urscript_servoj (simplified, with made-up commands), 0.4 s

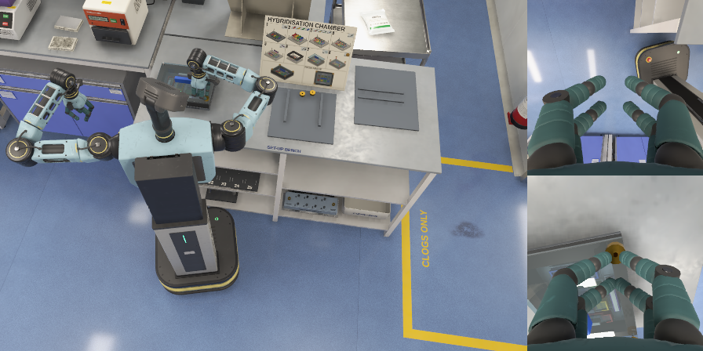R joints 79 39 -74 106 -96 101 91, 448 -123 96, 0 0 -100, -91 42 0, 8, tips 18 -11 131, 19 13 131, -19 6 128, -19 -6 128. L joints 115 95 -98 128 -81 105 -71, 337 371 160, 0 0 -100, -26 -97 0, 21, tips 19 19 131, 19 -19 131, -19 -19 131, -19 18 131. Torso joints 663. Base. Camera -847 -199 1660, 48 -8 -88, -12 -99 3
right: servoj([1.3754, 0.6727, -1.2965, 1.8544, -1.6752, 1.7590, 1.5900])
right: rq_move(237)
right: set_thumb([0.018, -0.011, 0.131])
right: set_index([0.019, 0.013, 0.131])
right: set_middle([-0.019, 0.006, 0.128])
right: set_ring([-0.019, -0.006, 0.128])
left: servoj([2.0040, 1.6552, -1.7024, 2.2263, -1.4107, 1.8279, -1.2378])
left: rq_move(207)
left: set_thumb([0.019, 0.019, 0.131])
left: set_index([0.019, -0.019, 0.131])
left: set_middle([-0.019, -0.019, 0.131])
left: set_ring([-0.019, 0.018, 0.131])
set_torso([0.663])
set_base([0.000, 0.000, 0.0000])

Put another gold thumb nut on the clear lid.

right: servoj([1.3675, 0.6729, -1.3025, 1.8557, -1.6846, 1.7503, 1.5904])
right: rq_move(255)
right: set_thumb([0.018, -0.001, 0.126])
right: set_index([0.019, -0.004, 0.124])
right: set_middle([-0.019, -0.003, 0.123])
right: set_ring([-0.019, 0.004, 0.124])
left: rq_move(206)
left: set_index([0.019, -0.019, 0.132])
left: set_ring([-0.019, 0.019, 0.131])
set_base([0.000, 0.000, 0.0003])
